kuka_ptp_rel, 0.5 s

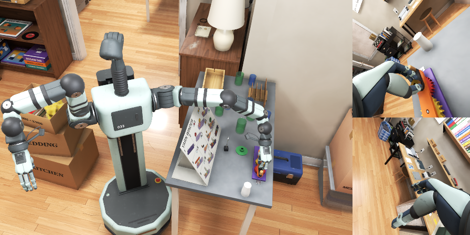R joints 157 -8 -81 108 -76 -26 -11, 381 -412 406, 0 0 -100, 100 0 0, 81, tips 13 -10 103, 18 89 104, 3 90 105, -11 90 102. L joints 113 55 -41 55 -61 -18 -37, 418 614 70, 0 1 -100, -97 24 0, 15, tips 17 -25 104, 21 -49 105, 6 -55 104, -9 -36 47. Torso joints 756. Base. Camera 1174 -143 1382, -66 25 -71, 34 94 1

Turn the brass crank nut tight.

R: PTP_REL {A1 0.07, A2 0.23, A3 -0.11, A4 -0.02, A5 -0.03, A6 -0.05, A7 -0.19}
L: PTP_REL {A1 8.49, A2 -9.51, A3 -6.89, A4 20.61, A5 13.72, A6 15.71, A7 9.28}
L: GRIP(20.9)
L: SET_thumb({thumb_x 2.0, thumb_y 9.9, thumb_z 0.6})
L: SET_index({index_x 0.5, index_y -6.4, index_z -0.5})
L: SET_middle({middle_x 0.1, middle_y -5.8, middle_z 0.1})
